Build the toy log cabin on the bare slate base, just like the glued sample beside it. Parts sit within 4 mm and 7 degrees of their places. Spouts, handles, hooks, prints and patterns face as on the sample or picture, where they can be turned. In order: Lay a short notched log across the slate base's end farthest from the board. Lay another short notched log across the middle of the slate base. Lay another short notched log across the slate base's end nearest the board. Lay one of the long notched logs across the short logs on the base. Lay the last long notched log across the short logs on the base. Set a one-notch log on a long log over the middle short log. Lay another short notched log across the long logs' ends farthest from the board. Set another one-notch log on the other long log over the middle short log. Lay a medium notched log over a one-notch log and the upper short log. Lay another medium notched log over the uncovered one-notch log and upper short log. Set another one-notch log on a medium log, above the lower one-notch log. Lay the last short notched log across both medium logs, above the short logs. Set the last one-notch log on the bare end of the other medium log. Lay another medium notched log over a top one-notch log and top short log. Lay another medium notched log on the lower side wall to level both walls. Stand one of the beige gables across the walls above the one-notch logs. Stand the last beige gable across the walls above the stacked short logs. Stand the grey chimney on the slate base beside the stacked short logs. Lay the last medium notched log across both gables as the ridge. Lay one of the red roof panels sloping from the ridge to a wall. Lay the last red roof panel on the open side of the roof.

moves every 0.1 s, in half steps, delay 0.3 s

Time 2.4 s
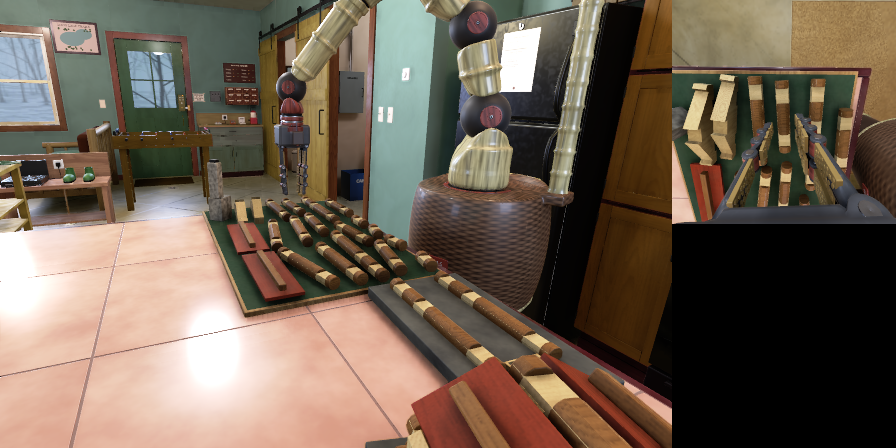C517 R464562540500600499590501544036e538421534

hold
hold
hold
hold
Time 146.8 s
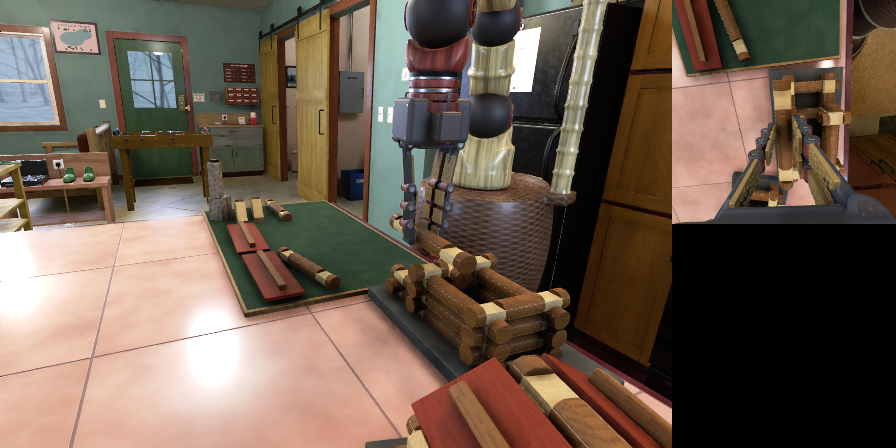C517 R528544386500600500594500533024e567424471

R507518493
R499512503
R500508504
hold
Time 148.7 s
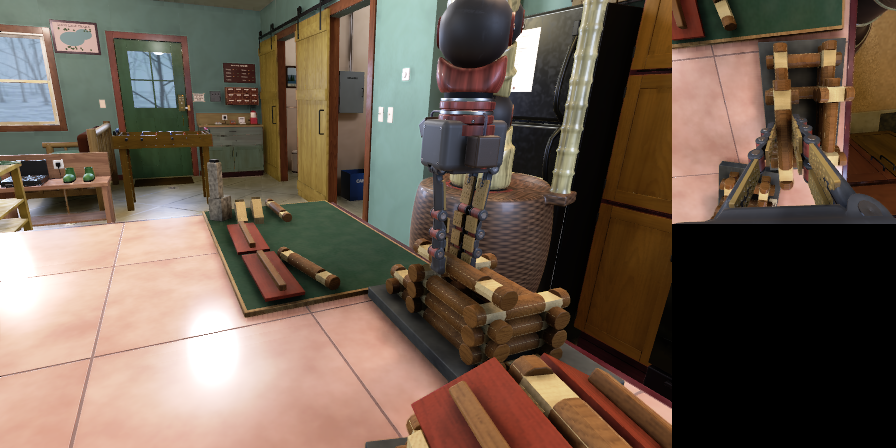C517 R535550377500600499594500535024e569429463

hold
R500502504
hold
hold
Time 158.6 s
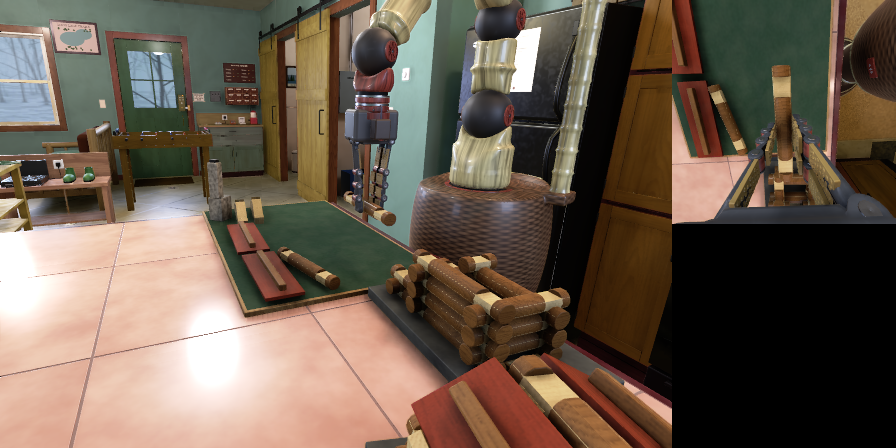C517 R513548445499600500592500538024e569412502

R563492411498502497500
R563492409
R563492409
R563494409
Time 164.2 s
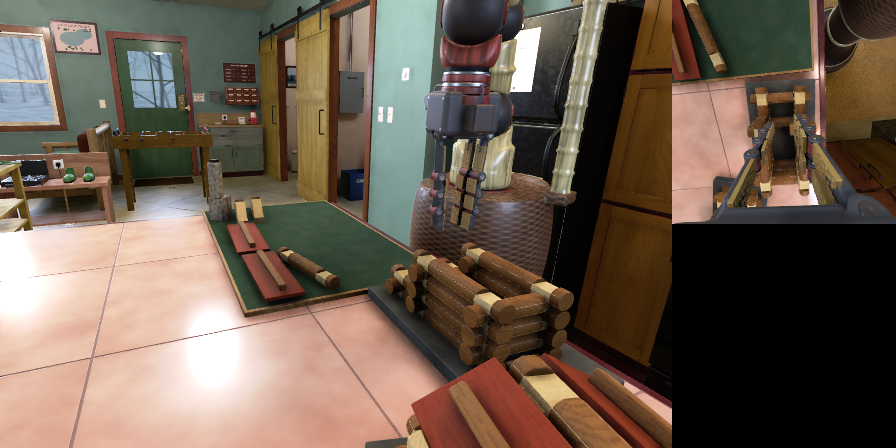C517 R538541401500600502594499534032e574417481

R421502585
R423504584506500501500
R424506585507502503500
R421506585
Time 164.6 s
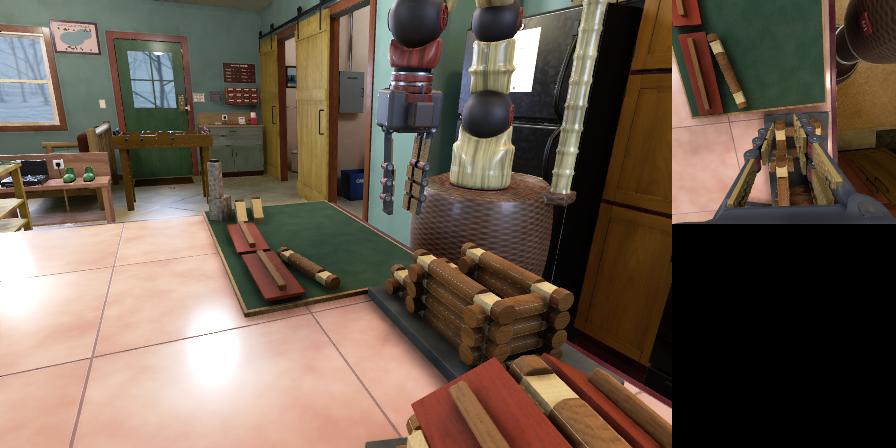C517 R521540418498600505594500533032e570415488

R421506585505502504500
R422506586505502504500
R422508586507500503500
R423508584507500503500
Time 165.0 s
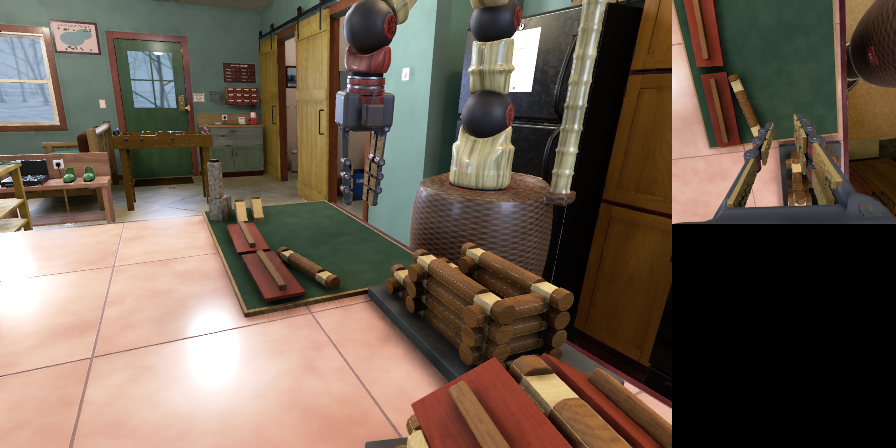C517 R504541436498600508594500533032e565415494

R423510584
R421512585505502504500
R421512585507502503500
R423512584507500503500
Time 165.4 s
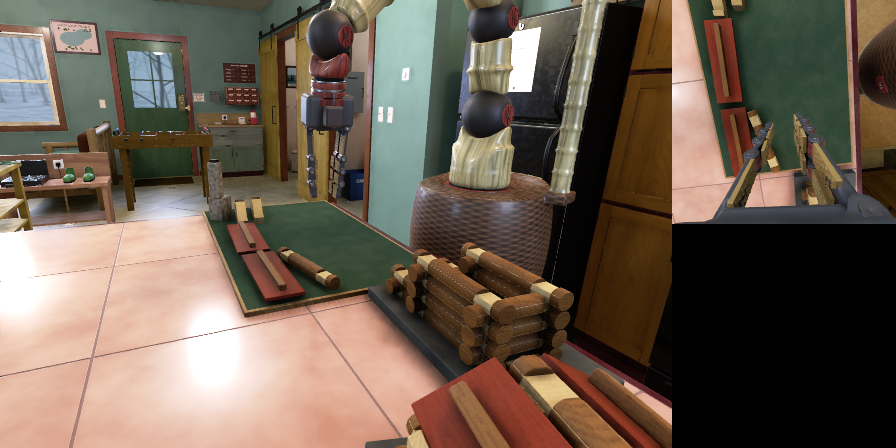C517 R488542453496599512595500532032e558415499

R423512584505500504500
R423514584505502504500
R422514582505502504500
R423518581507500503500
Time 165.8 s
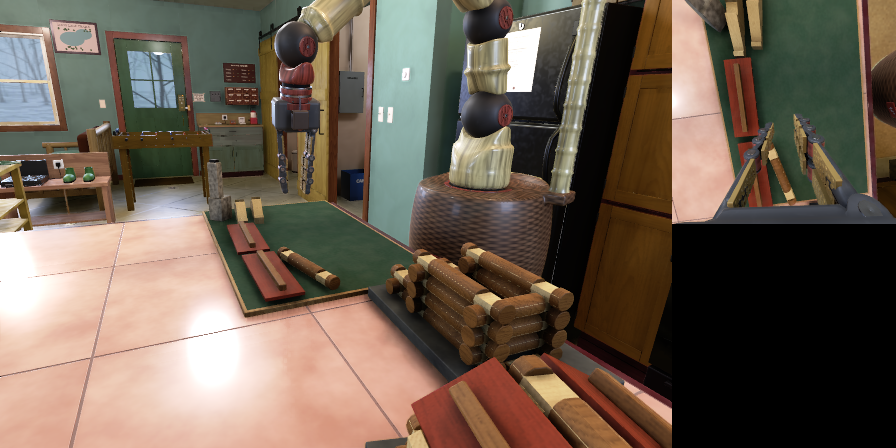C517 R471544471496599515595500531032e550418503

R423518581507500503500
R423520581
R425524580505502504500
R429528575505502504500
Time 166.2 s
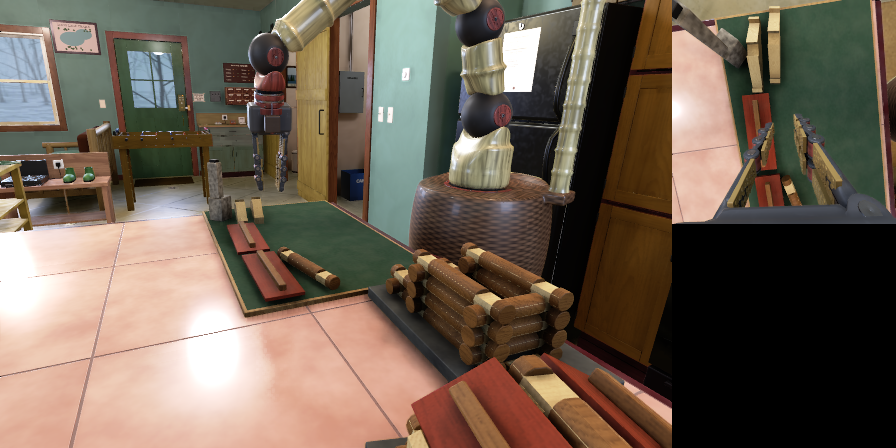C517 R454547488495598518595500530032e540422507

R442530562505500504500
R454530547505500504500
R476528526
R492520510
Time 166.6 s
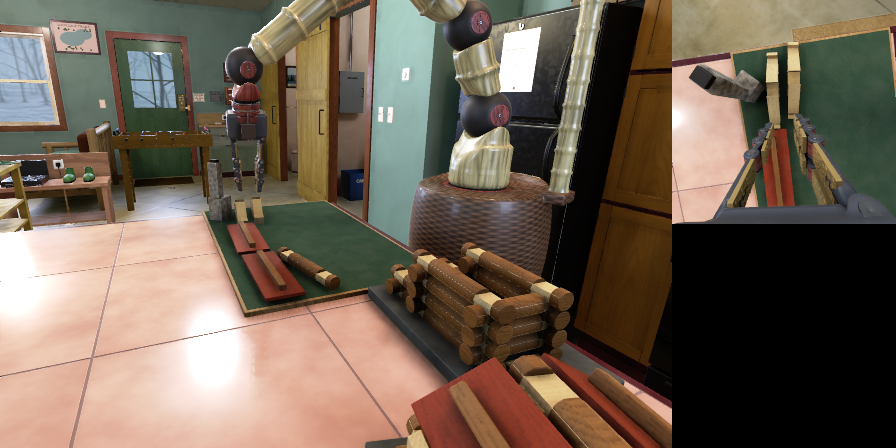C517 R438552505494598520596500529032e528429512

R500512500
R502506499
hold
hold
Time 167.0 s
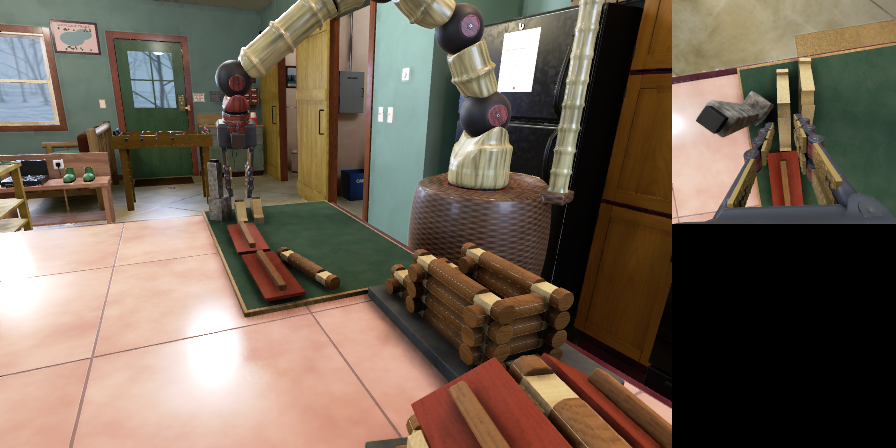C517 R431557512493597522596500529032e523434514

R503502501
hold
hold
hold
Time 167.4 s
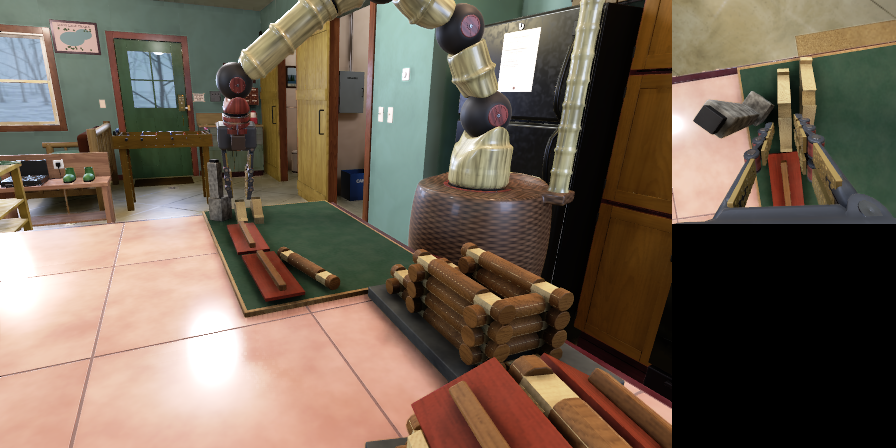C517 R431558512492597523596501529032e522434513

R503500498
R505500497
R505500497
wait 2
R503514501
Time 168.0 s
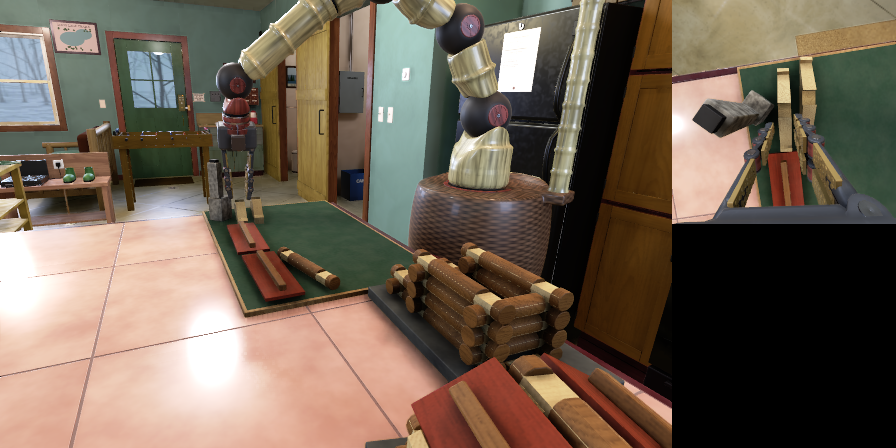C517 R431558511492597523596501529032e522434513

R503530501
R504546500
R504548500500500500468
R504536500
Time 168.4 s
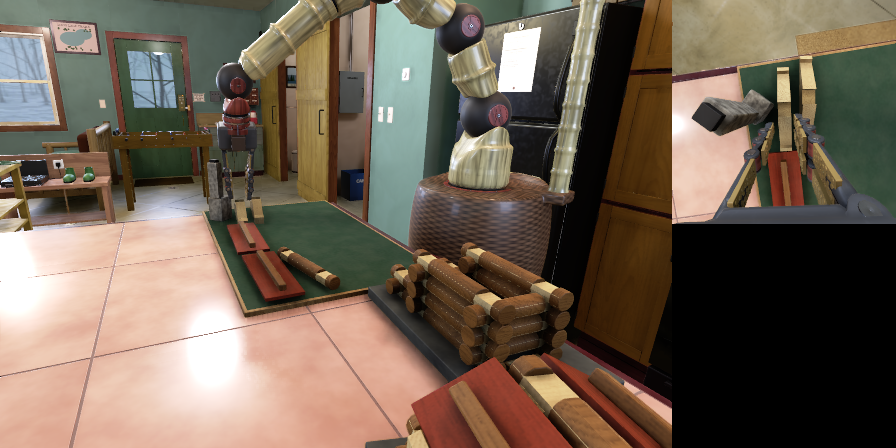C517 R431559511492597523596501529032e522434513

R503520501
R503508501
hold
hold
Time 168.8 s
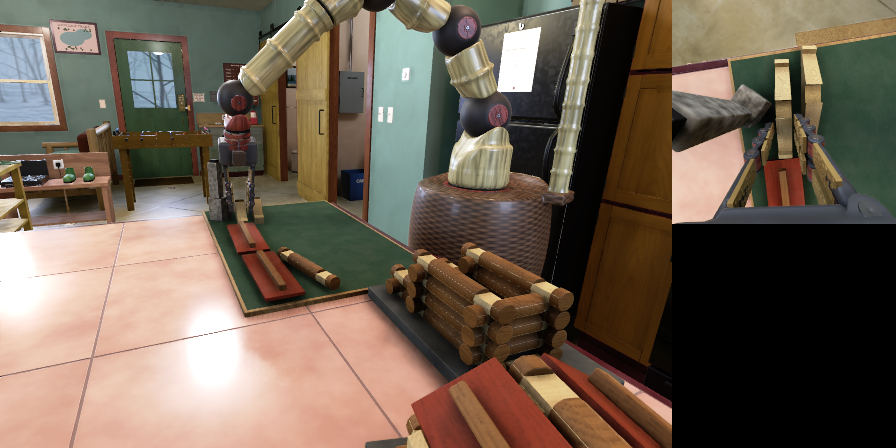C517 R431568511493597523596500529032e519439512

hold
hold
R503486501
R504468500
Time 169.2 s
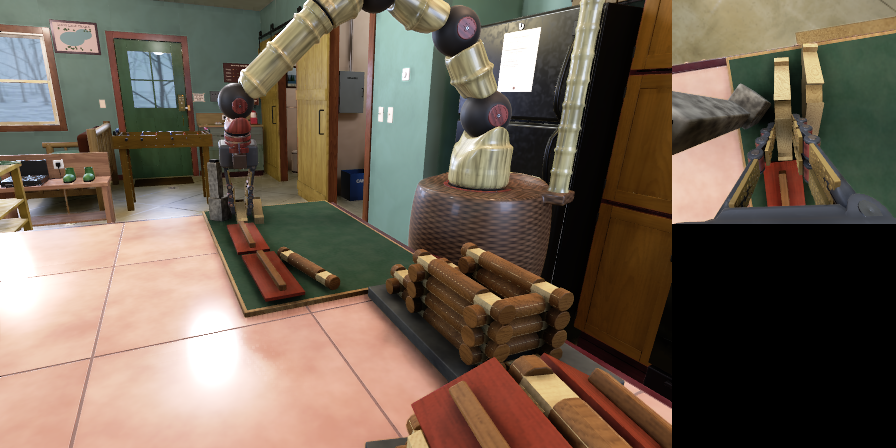C517 R431569511493597523596500529024e518439512

R508438495500502500500
R515420486500504500500
R532418464500512500500
R553432441500522500500
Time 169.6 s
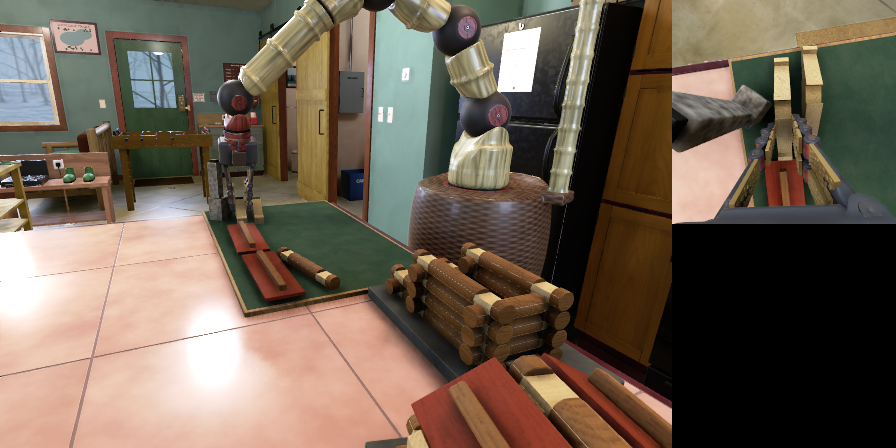C517 R431566511492597522596501529024e520437513

R564448425500526500500
R568458420501528497500
R570468419501530497500
R569472417499530498500
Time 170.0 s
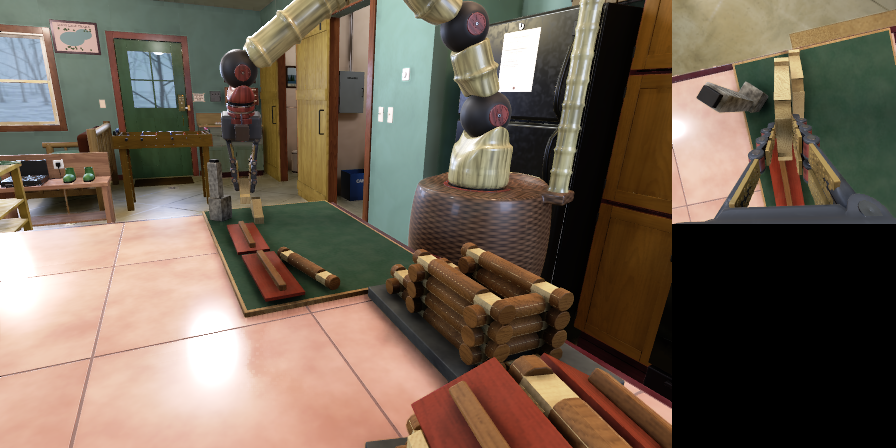C517 R437550504494597523598501521024e528429511

R573476417499530498500
R575478416499530498500
R575482416499530498500
R574484414499530498500
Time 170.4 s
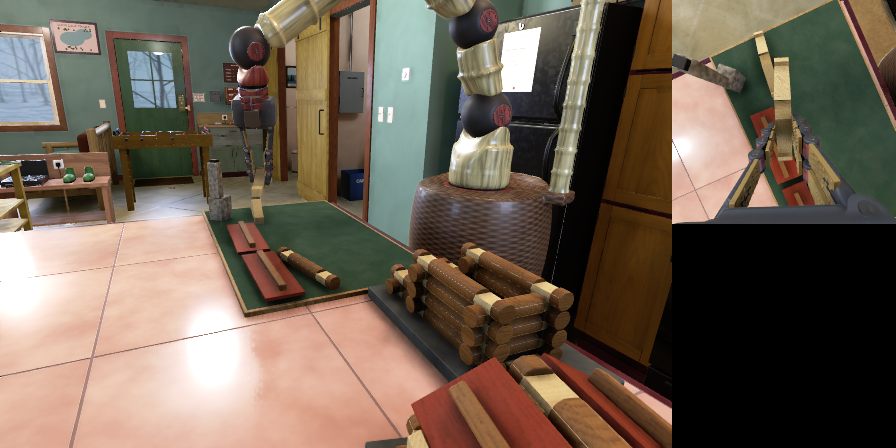C517 R451542487499597524600501500024e537424505

R574484414499532498500
R574488414500532500500
R574490414499532498500
R574490414499530498500
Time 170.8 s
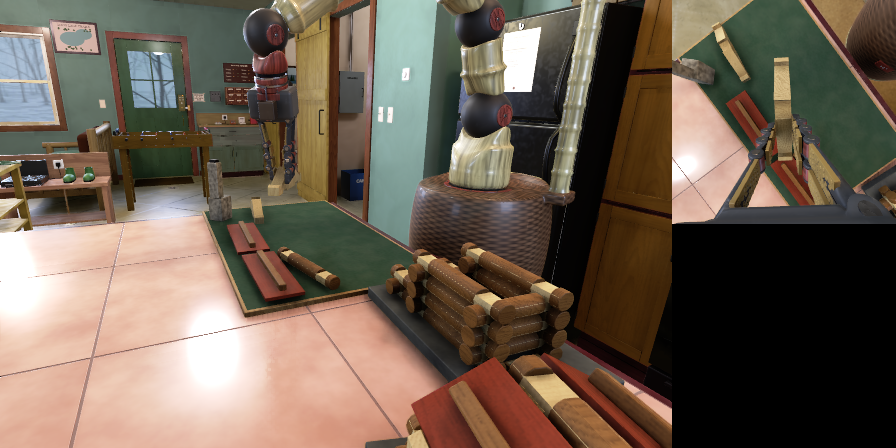C517 R467538469505597523598500479024e544421499

R572492415499530498500
R572494415499532498500
R572496415497532499500
R572496415497532499500
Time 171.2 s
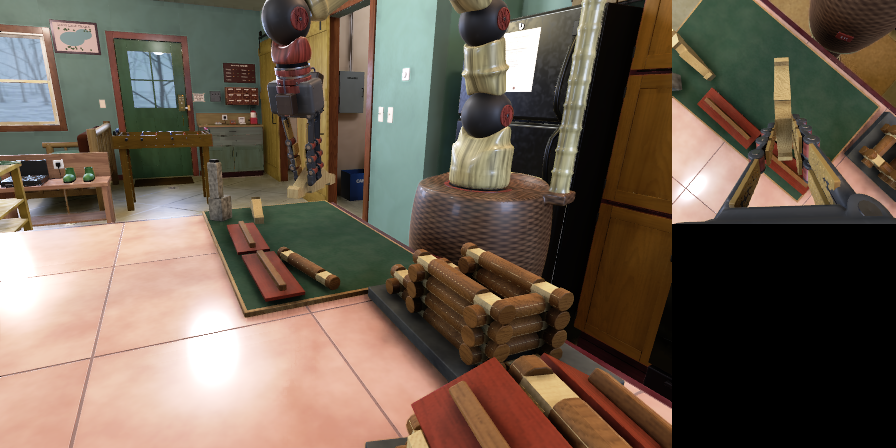C517 R482535451510597521590501457024e549420493

R575498416499532498500
R573498417499530498500
R572500415499530498500
R572502415499532498500
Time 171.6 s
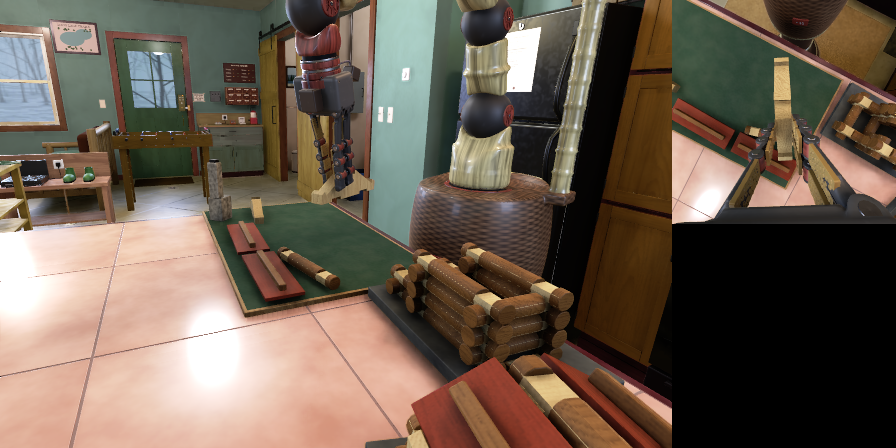C517 R497533433514597518578500438024e554420487

R572506415499532498500
R570508416497532499500
R570512419497530499500
R567516423499528498500
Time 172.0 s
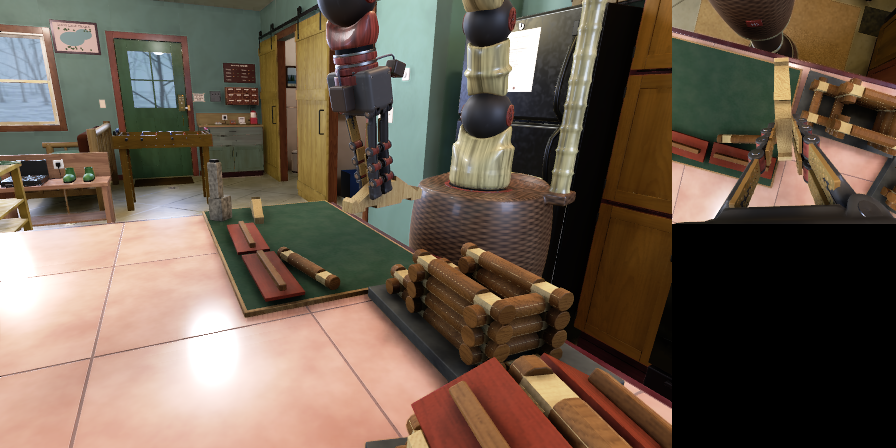C517 R513533414518597515563500422024e558422479

R556522435499526498500
R544526449497520499500
R525524472497512499500
R511520491
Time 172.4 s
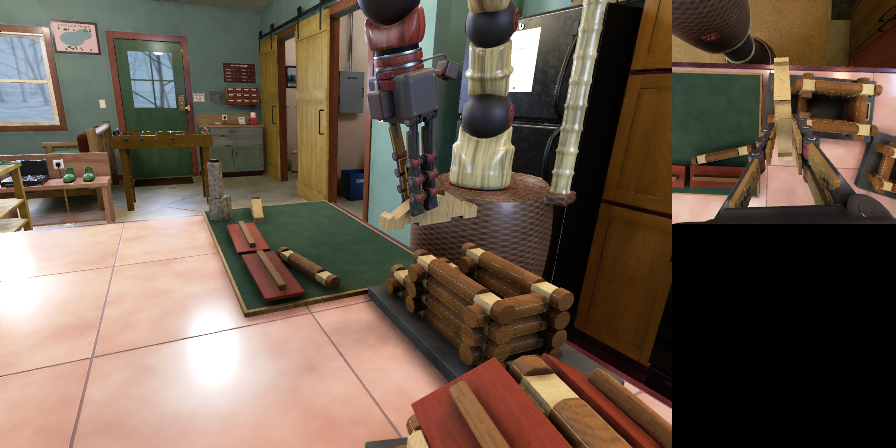C517 R527535397521597511545500411024e562424471

R500514500
R499508503
hold
R502502503
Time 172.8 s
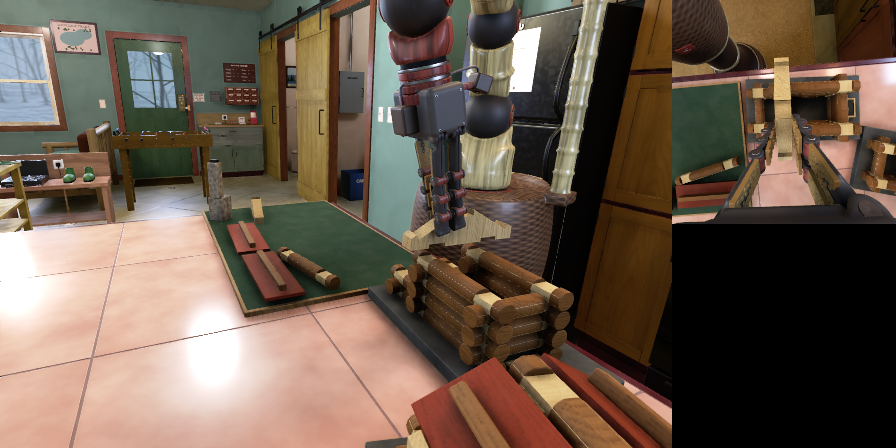C517 R534539389522597508536499407024e563427467

hold
hold
hold
hold
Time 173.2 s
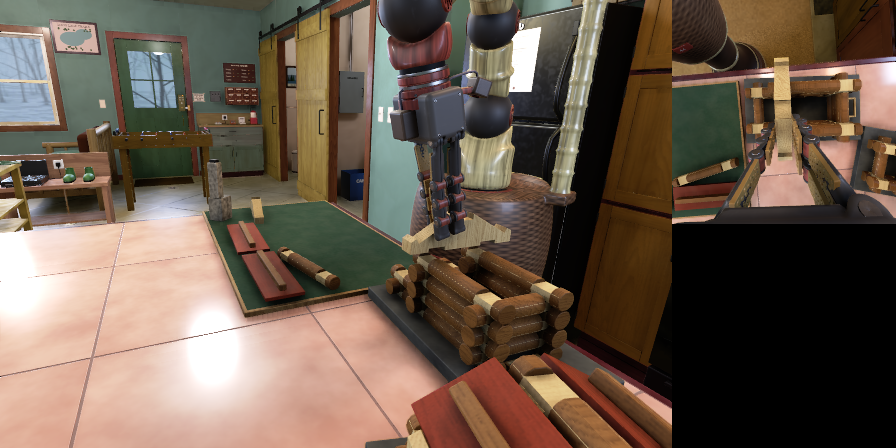C517 R533540389523597508536499407024e563427467

R499500506
R497500507
R497500507
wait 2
R502502503
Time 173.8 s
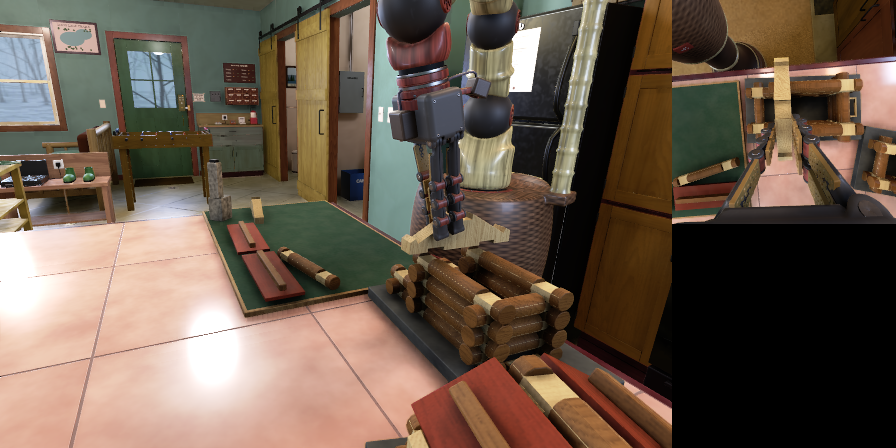C517 R533540389523597508536499407024e563427467

R501506502
R499512503
R499518503501500502500
R499522503
R501520502500500500500
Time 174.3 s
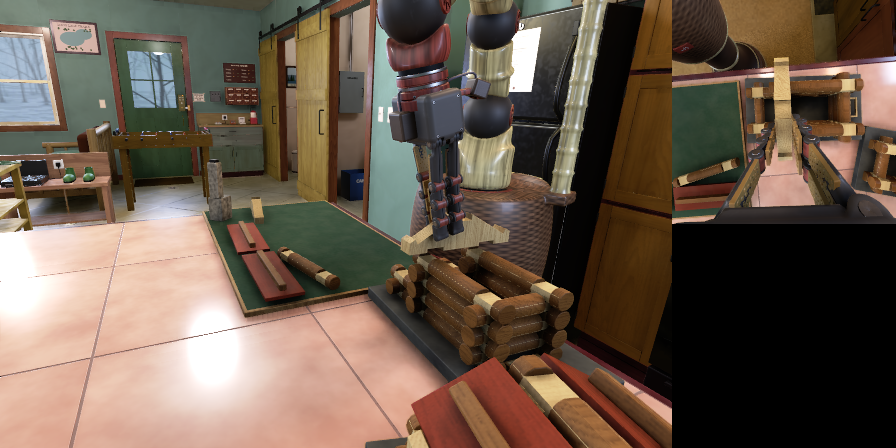C517 R533541389522597508536499407024e563427467

R502514503
R500506504
hold
hold
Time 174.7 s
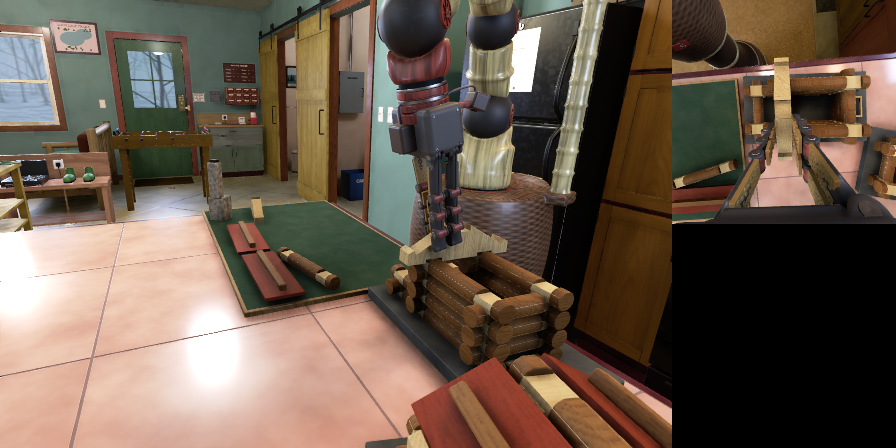C517 R533545389522597509536500407024e562429465

hold
R499500503500500500511
hold
hold
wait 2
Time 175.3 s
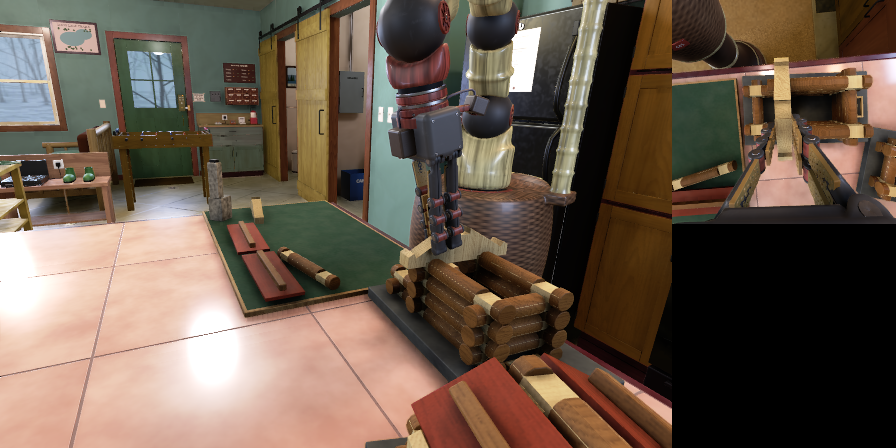C517 R533546389522597508536500407024e562429465

hold
hold
hold
R497486502
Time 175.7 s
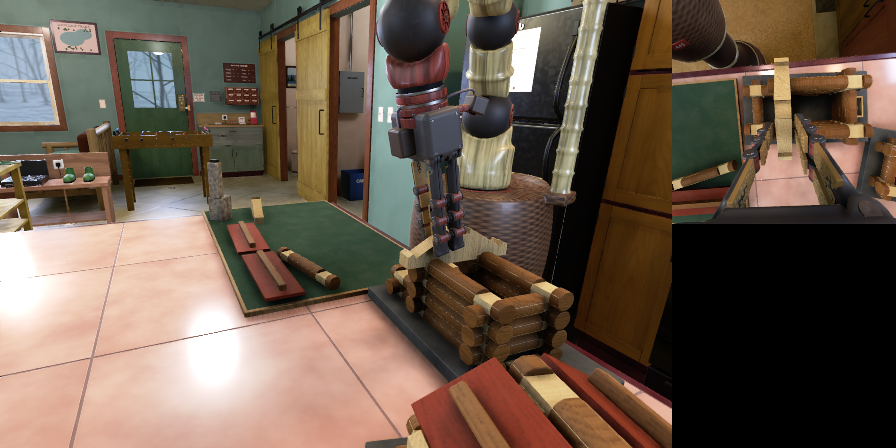C517 R533546389522597508536500407035e562430465

R492468503500498500503
R479446511498496501500
R466436528498492501500
R451450557499482503500
R439476583499476503500
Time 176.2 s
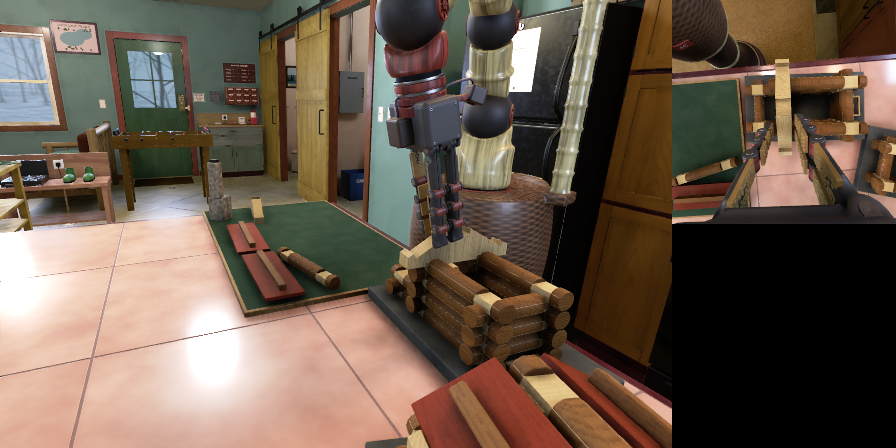C517 R532541389522597509537500407035e562429466

R434494595498472504500
R434500598498470504500
R437504599499470506500
R438506597499470506500
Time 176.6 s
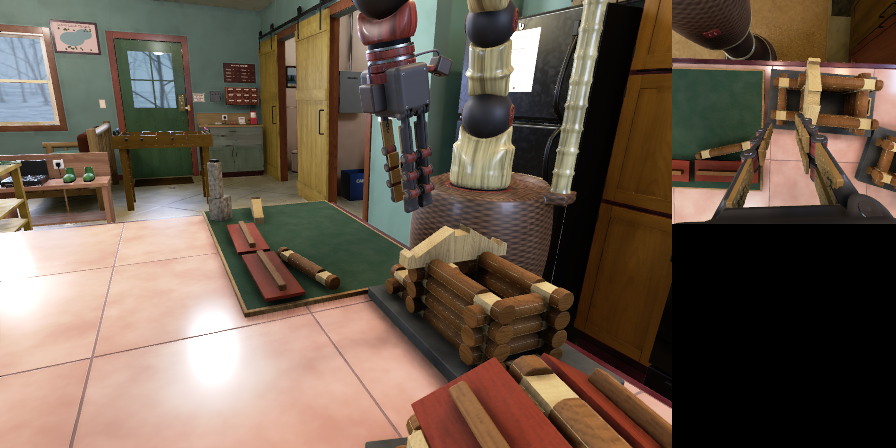C517 R521532402519598510549499413038e561423474

R438508597499470506500
R438510600498470504500
R438512600498470504500
R437512599498472504500
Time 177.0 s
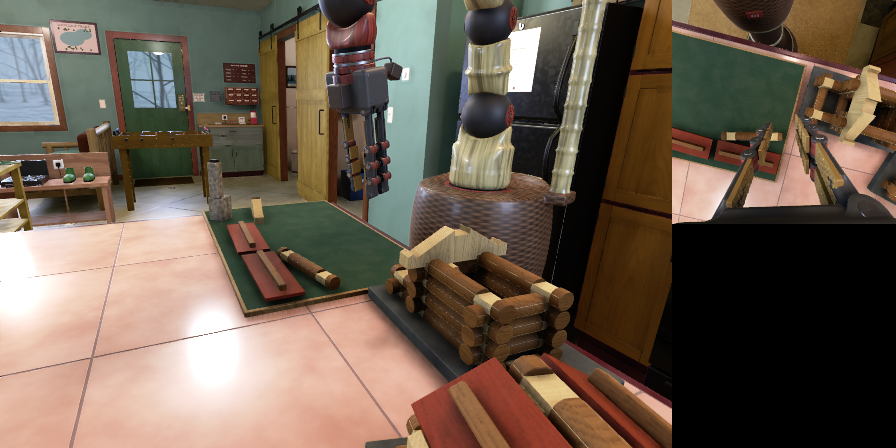C517 R507533422513598511566499425038e559419484

R438514597498472504500
R438514597496470505500
R439516599496470505500
R439516599498470504500
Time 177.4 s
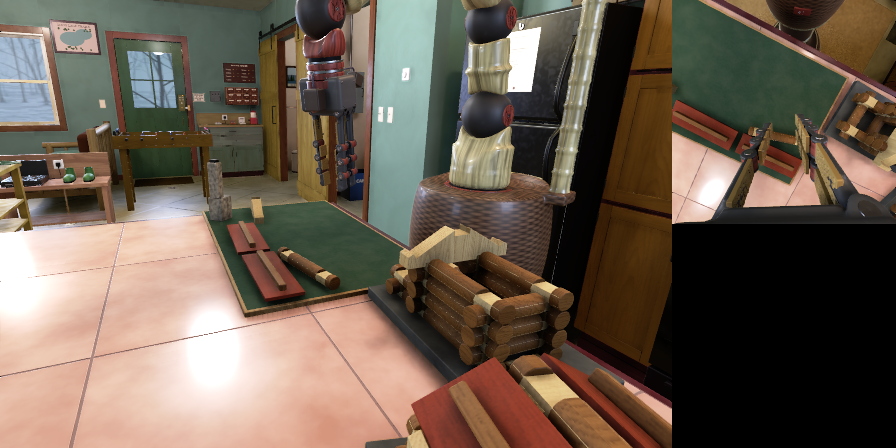C517 R493535442509599511581499441038e557417494

R441518598498470504500
R439518595498472504500
R440518596498472504500
R440520596497470502500
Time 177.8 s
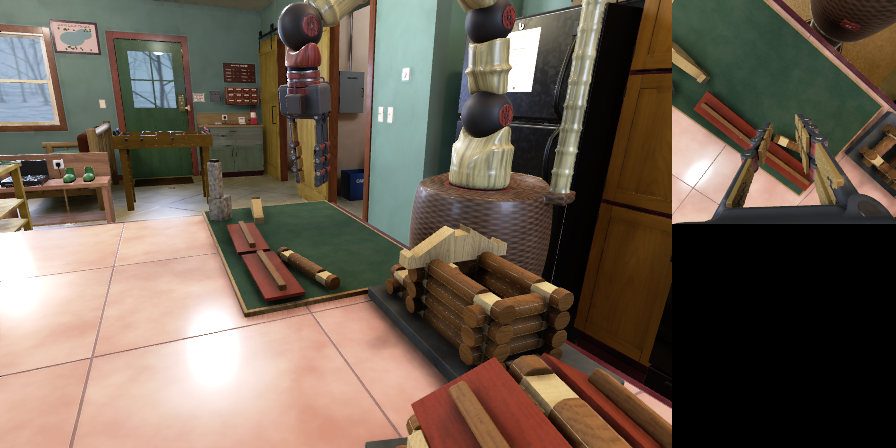C517 R480538463505599509592499460038e554416502

R440522596497470502500
R440524596497472502500
R442524595497472502500
R442526595497472502500
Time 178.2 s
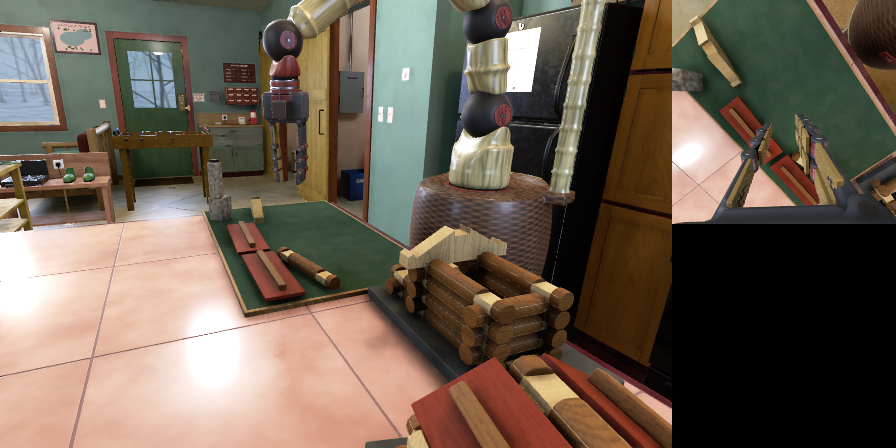C517 R467541483502600506598499480038e549417509

R443528594497472502500
R443530594497472502500
R444532592497472502500
R448534587497474502500
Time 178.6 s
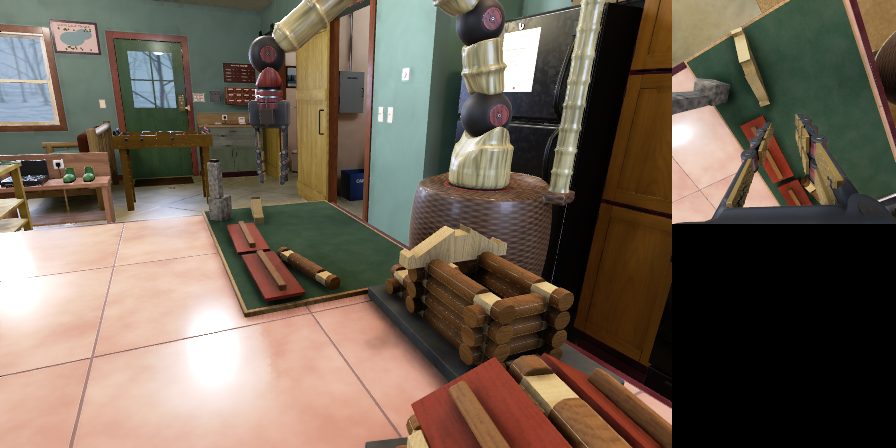C517 R454546503500600503600500501038e541420517

R457538571498478501500
R467538553498482501500
R481530531
R494520513501496502500
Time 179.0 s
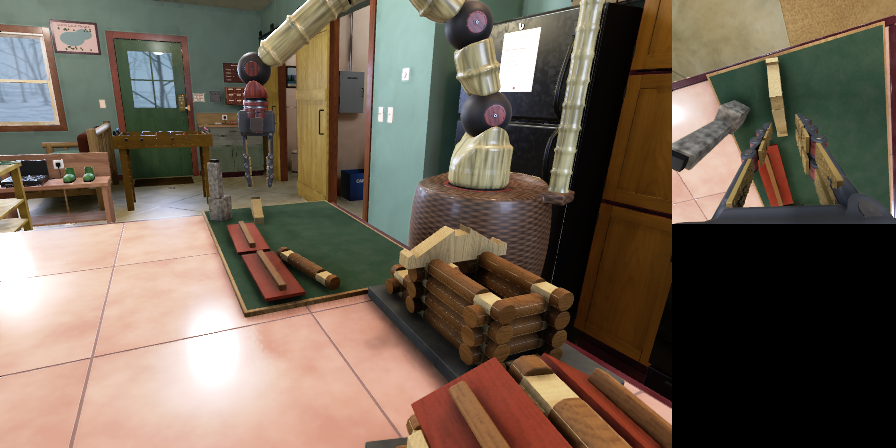C517 R442553523500600500598500520038e531426525

R501512502
R504508500
hold
R503502501
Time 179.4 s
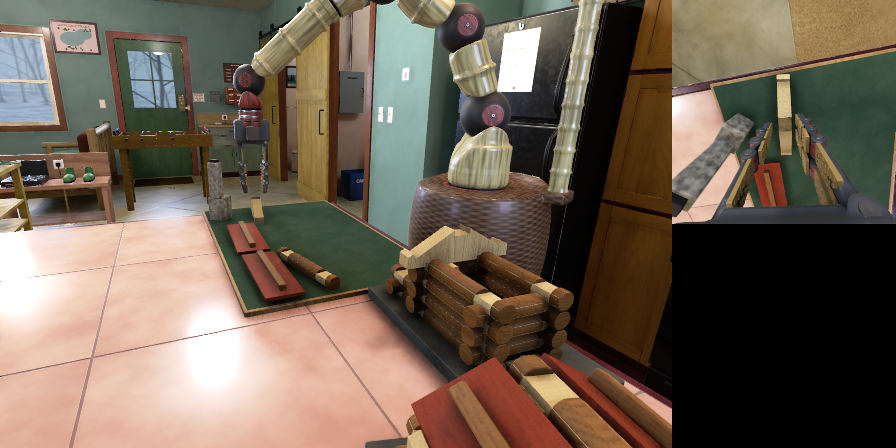C517 R438559529500600499596500527038e525431529

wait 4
R503500498
R507500496
R507500496
hold
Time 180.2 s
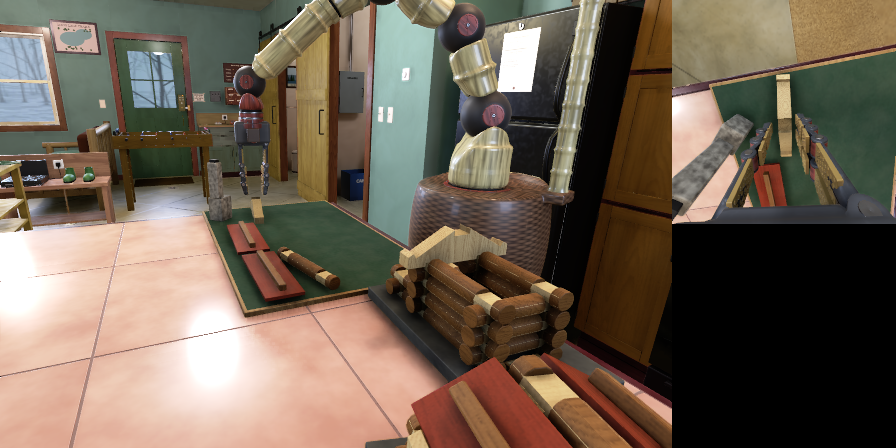C517 R438559529500600499596500527038e524431529

hold
hold
R503514501
R503528501
